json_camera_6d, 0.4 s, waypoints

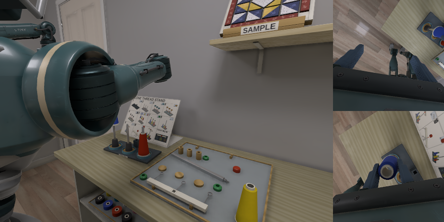R -297 -10 877, -24 84 48, 77 -14 63, 40. L -581 -194 828, 1 98 22, 98 3 -19, 110. Base. Camera 1217, -1 -98 -22
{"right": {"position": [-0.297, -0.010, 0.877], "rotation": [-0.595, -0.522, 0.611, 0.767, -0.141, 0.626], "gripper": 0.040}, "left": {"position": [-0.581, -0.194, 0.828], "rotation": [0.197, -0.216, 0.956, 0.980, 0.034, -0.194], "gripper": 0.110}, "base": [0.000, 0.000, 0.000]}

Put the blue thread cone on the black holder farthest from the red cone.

{"right": {"position": [-0.296, 0.053, 0.892], "rotation": [-0.597, -0.515, 0.615, 0.767, -0.142, 0.625], "gripper": 0.034}, "left": {"position": [-0.581, -0.194, 0.828], "rotation": [0.197, -0.216, 0.956, 0.980, 0.034, -0.194], "gripper": 0.110}, "base": [0.000, 0.000, 0.000]}
